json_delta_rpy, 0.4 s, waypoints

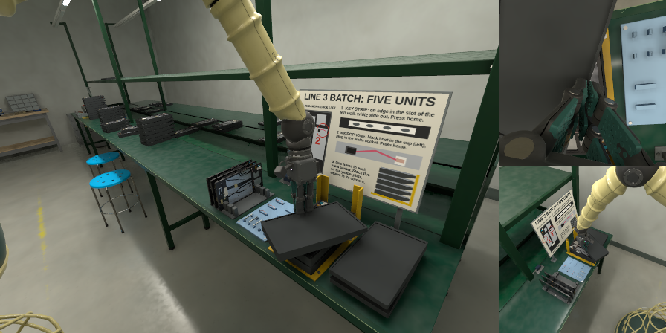R 721 -372 109, -9 -11 -99, 60 78 -14, 3. Camera 192 -614 503, 71 57 -41, 59 -80 -9

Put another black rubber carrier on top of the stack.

{"arm": {"position": {"x": 0.4, "y": 32.0, "z": -3.3}, "rotation": {"roll": 0.3, "pitch": 0.0, "yaw": 19.1}, "grip": 0.00}}
